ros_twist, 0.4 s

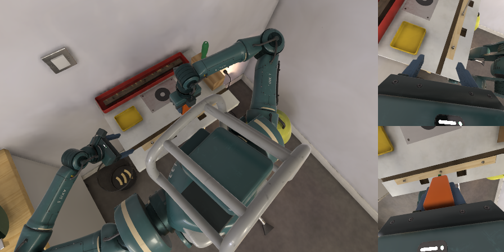R 326 -135 164, 0 1 -100, -1 -100 -1, 42. L 362 148 93, 8 -66 -74, -99 -12 0, 80. Base. Camera 43 95 884, 27 -25 -93, -60 -80 4

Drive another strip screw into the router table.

right_twist: {linear: {x: 0.001, y: -0.001, z: -0.003}, angular: {x: 0.00, y: 0.00, z: 0.00}}
right_gripper: {position: 0.032}
left_twist: {linear: {x: 0.000, y: 0.000, z: 0.000}, angular: {x: 0.00, y: 0.00, z: 0.00}}
left_gripper: {position: 0.080}
cmd_vel: {linear: {x: 0.000, y: 0.000}, angular: {z: 0.000}}
